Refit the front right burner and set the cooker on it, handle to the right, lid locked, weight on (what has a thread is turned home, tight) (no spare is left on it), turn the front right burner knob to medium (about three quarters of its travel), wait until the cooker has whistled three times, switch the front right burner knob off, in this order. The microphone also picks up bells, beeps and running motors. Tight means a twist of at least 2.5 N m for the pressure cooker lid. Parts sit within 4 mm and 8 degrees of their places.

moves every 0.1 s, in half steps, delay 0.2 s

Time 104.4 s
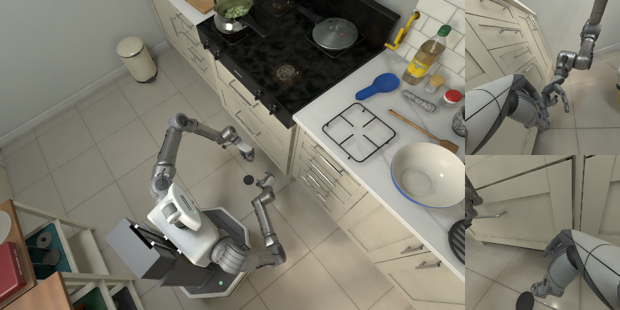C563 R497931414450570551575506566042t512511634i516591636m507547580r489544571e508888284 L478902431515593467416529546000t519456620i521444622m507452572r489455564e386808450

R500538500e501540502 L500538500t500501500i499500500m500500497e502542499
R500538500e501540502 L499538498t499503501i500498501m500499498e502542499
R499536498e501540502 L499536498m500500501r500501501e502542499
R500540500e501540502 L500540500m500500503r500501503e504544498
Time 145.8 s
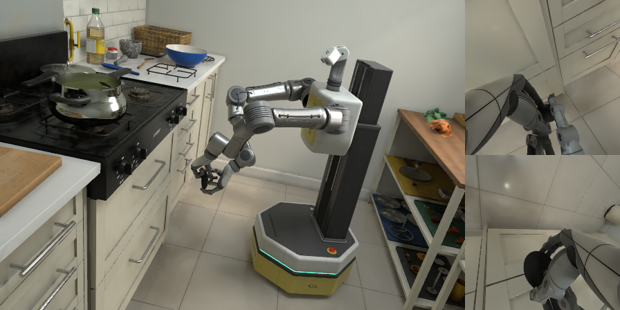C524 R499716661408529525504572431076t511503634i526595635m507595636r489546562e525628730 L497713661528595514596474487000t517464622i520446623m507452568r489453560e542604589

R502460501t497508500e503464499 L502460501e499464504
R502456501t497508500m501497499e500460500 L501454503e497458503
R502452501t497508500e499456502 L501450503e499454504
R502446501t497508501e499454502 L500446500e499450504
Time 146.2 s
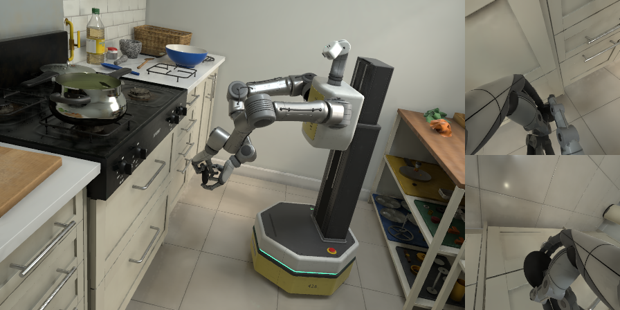C524 R499709661408529525504572431076t511503633i526595635m507595636r489546562e525620730 L497706661528595513596474487000t517464622i520446623m507452568r489453560e542596589

R502446501t497508500m500498500e499452502 L500446500e499450504
R502450501t497508500e500454500 L501450503e499454504
R502456501t497508500m500497500e500458500 L501454503e498456506
R502460501t497508500e500464500 L501458503e498462506
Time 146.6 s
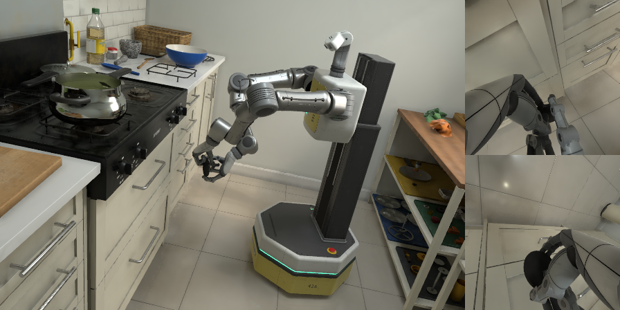C524 R499698661408529525504572431076t511503634i526595635m507595635r489546562e525610730 L497695661528595513596474487000t517464622i520446623m507452568r489453560e543585588

R502462501t497508500e500466500 L501462503e499464504
R502462501t497508500e500466500 L502462501e499464504
R502466501t497508500e500468500 L502464501e497466503
R502464501t497508500e502468501 L501462503e499466504
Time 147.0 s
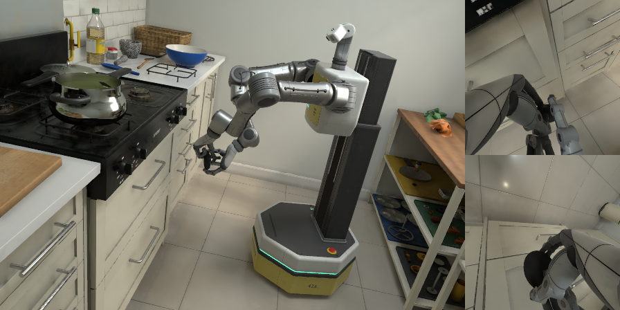C524 R499689661408529525504572431076t511503634i526595635m507595635r489546562e524602730 L497687661528595513596474487000t517464622i520446623m507452568r489453560e543577589

R502458501t497508500e500462500 L501458503e498462506
R502464501t497508501e500466500 L501462503e498466506
R504470501t497508501e502472501 L502468501e499470504
R502462501t497508500e502466501 L501460503e499464504
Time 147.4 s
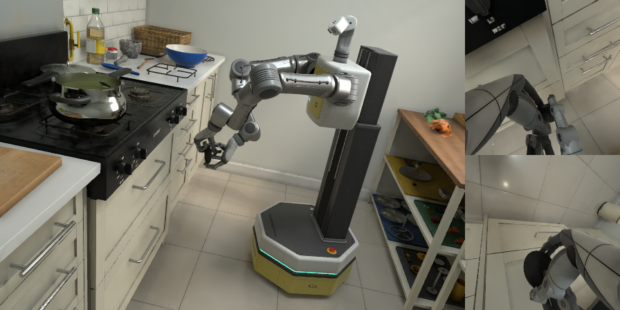C524 R499681661408529525504572431076t511503634i526595635m507595635r489546562e525594730 L497679661528595513596474487000t517464622i520446623m507452568r489453560e543569589

R502454501t497508500i500497501e500458500 L501452503e499456504
R504458501t497508500e500462500 L502458501e498460506
R502460501t497508500e500464500 L502460501e498462506
R501464503t497508500i500497500e500466500 L501462503e498466506
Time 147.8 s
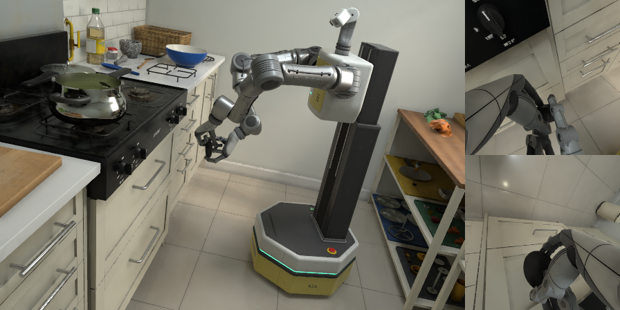C524 R499673661408529525504572431076t511502634i526595636m507595635r489546562e525586730 L497671661528595513596474487000t517464622i520446623m507452568r489453560e543561588

R501466503t497508500e500468500 L501464503e499468504
R502468501t497508500e502472501 L501466503e498470506
R502460501t497508500e502466501 L502458501e499462504
R504454501t497508500e500458500 L502454501e499456504
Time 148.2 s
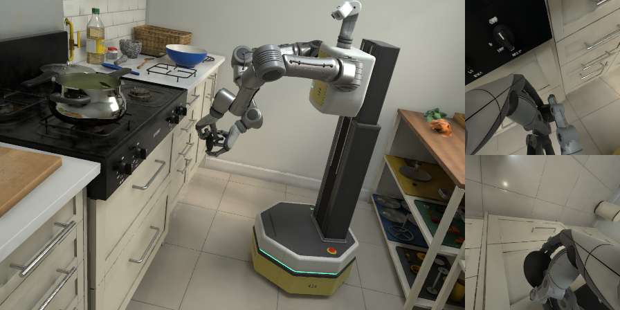C524 R499666661408529525504572431076t511503634i526595636m507595635r489546562e525578730 L497663661528595513596474487000t517464622i520446623m507452568r489453560e543553588

R504458501t497508500e500462500 L501458503e498460506
R502464501t497508500e500466500 L501462503e498464506
R502466501t497508500e500468500 L501464503e498468506
R502468501t497508500e502472501 L502466501e499470504
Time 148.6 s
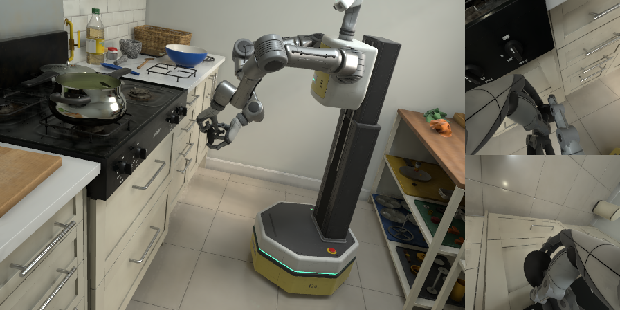C524 R499657661408529525504572431076t511503634i526595636m507595635r489546562e525570730 L497654661528595513596474487000t517464622i520446623m507452568r489453560e543545589

R502464501t497508500e502466501 L502462501e496464505
R504456501t497508500e500458500 L501454503e498458506
R503458503t497508500e499462502 L503456503e498460506
R501462503t497508500e499466502 L501462503e498464506
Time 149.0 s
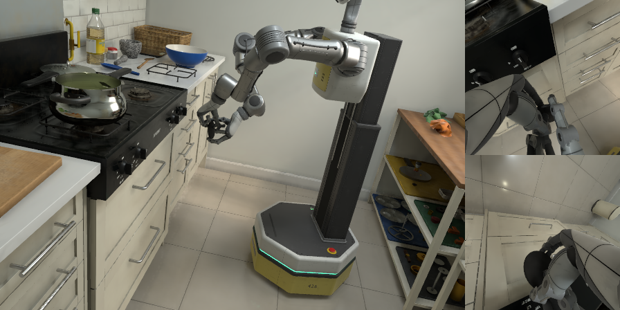C524 R499650661408529525504572431076t511503633i526595636m507595635r489546562e525562730 L497647661528595513596474487000t517464622i520446623m507452568r489453560e543537588

R502466501t497508500e500470500 L501466503e497468503
R502466501t497508500e500468500 L502464501e497466503
R504464501t497508500e500468500 L502462501e497464503
R504464501t497508500e500468500 L501462503e497466503
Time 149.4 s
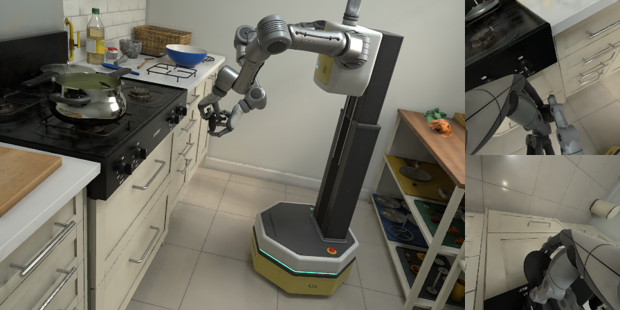C524 R499642661408529525504572431076t511503633i526595636m507595635r489546562e525554730 L497640661528595513596474487000t517464622i520446623m507452568r489453560e543529588

R504464501t497508501e500468500 L503464503e497466503
R502464501t498508501e500466500 L501462503e498464506
R502466501t498508500e500470500 L501466503e496466505
R501466503t498508500e502470501 L501466503e498468506
